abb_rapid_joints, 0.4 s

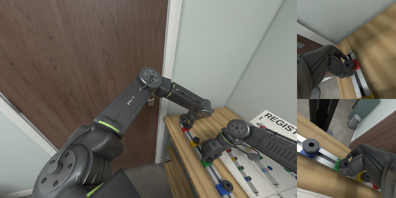R joints 90 13 -103 78 119 -72 -82, 470 22 55, 14 -13 -98, -74 64 -19, 18, tips 13 17 105, 13 60 106, 6 36 62, -8 34 55, -18 33 50. L joints 106 25 -128 84 86 -76 127, 580 190 55, -7 -18 -98, -35 -92 19, 19, tips 13 -17 104, 13 -61 105, 5 -36 62, -8 -34 55, -18 -33 50. Torso joints 679. Base. Camera 117 63 547, 57 59 -57, 71 -70 0
T_ROB_R: MoveAbsJ [89.9,13.4,-103.1,78.5,119.1,-71.7,-81.6], vmax, fine, tool0;
T_ROB_R: g_MoveTo 18.2;
T_ROB_R: Set_thumb [12.8,17.4,104.8];
T_ROB_R: Set_index [12.8,60.2,105.6];
T_ROB_R: Set_middle [5.7,36.2,62.1];
T_ROB_R: Set_ring [-8.0,33.6,55.0];
T_ROB_R: Set_little [-18.0,32.8,49.5];
T_ROB_L: MoveAbsJ [105.6,24.8,-127.9,84.2,86.0,-75.7,127.4], vmax, fine, tool0;
T_ROB_L: g_MoveTo 18.5;
T_ROB_L: Set_thumb [12.8,-17.3,104.4];
T_ROB_L: Set_index [12.8,-60.6,105.1];
T_ROB_L: Set_middle [5.2,-36.3,62.1];
T_ROB_L: Set_ring [-8.3,-34.2,55.1];
T_ROB_L: Set_little [-17.9,-32.9,49.8];
Set_torso [679.2];
Set_base [0.0,0.0,0.0];

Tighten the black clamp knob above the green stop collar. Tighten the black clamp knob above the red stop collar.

T_ROB_R: MoveAbsJ [93.3,18.0,-107.5,87.1,114.7,-55.7,-50.6], vmax, fine, tool0;
T_ROB_R: g_MoveTo 0.4;
T_ROB_R: Set_thumb [14.8,46.4,95.2];
T_ROB_R: Set_index [16.7,31.6,94.9];
T_ROB_R: Set_middle [5.7,36.3,56.9];
T_ROB_R: Set_ring [-8.0,33.6,52.0];
T_ROB_R: Set_little [-17.1,33.9,46.8];
T_ROB_L: MoveAbsJ [107.6,29.3,-129.5,90.7,78.4,-65.1,107.8], vmax, fine, tool0;
T_ROB_L: g_MoveTo 0.7;
T_ROB_L: Set_thumb [14.5,-42.2,97.0];
T_ROB_L: Set_index [15.8,-36.7,97.9];
T_ROB_L: Set_middle [5.2,-36.3,56.8];
T_ROB_L: Set_ring [-8.2,-34.2,50.9];
T_ROB_L: Set_little [-16.9,-33.9,46.2];
Set_base [0.1,0.0,0.0];
